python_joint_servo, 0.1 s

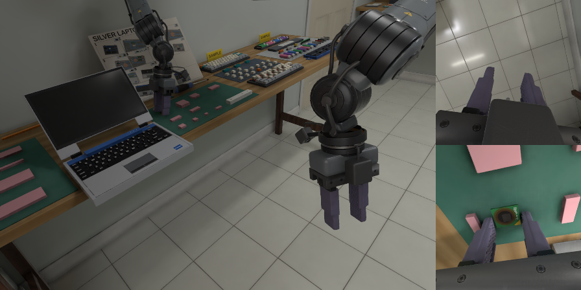R joints 79 67 -120 120 -47 -36 147, 362 -342 15, 25 -7 -97, 26 96 0, 39. L joints 65 30 -66 53 -75 -39 149, 646 333 69, 21 22 -95, 72 -69 0, 41. Torso joints 455. Base. Camera 1020 337 446, -69 -47 -55, -51 86 -8
right.servo_j([1.376, 1.178, -2.098, 2.095, -0.815, -0.626, 2.574])
right.gripper.move(0.039)
left.servo_j([1.133, 0.518, -1.160, 0.928, -1.304, -0.685, 2.600])
left.gripper.move(0.041)
torso.move(0.455)
base.move(0.000, 0.000, 0.000)

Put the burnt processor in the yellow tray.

right.gripper.move(0.032)
